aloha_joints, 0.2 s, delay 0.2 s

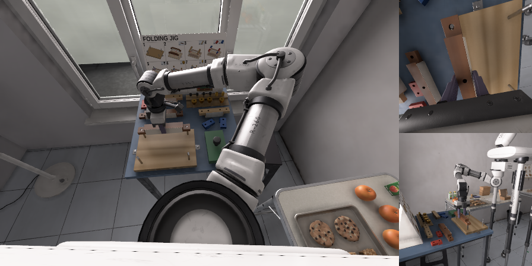R joints 34 106 -102 117 -80 72 -17, 644 166 86, 0 0 -100, -99 -11 0, 32. Torso joints 618. Base. Head 1 55. Camera 242 1 619, 58 1 -82, 2 -100 0
[0.597, 1.857, -1.778, 2.041, -1.400, 1.263, -0.294, 0.29, 0.618, 0.000, 0.000, 0.000, 0.022, 0.958]

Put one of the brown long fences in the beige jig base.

[0.605, 1.857, -1.779, 2.048, -1.402, 1.260, -0.296, 0.17, 0.618, 0.000, 0.000, 0.000, 0.023, 0.958]
